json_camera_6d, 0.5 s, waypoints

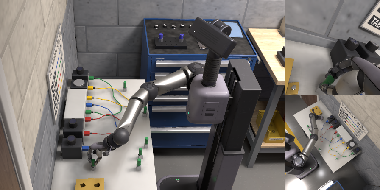R -219 295 1590, -25 89 37, -82 -40 41, 10, tips 13 26 104, 19 49 105, 5 49 105, -8 34 54. Base. Camera 1311, 5 -77 -64
{"arm": {"position": [-0.219, 0.295, 1.590], "rotation": [-0.517, 0.205, -0.831, -0.819, -0.400, 0.411], "gripper": 0.010, "thumb": [0.013, 0.026, 0.104], "index": [0.019, 0.049, 0.105], "middle": [0.005, 0.049, 0.105], "ring": [-0.008, 0.034, 0.054]}, "base": [0.000, 0.000, 0.000]}

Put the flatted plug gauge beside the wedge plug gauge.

{"arm": {"position": [-0.197, 0.273, 1.592], "rotation": [-0.519, 0.204, -0.830, -0.819, -0.396, 0.415], "gripper": 0.000, "thumb": [0.013, 0.035, 0.102], "index": [0.019, 0.046, 0.104], "middle": [0.004, 0.042, 0.102], "ring": [-0.008, 0.034, 0.051]}, "base": [0.000, 0.000, 0.000]}
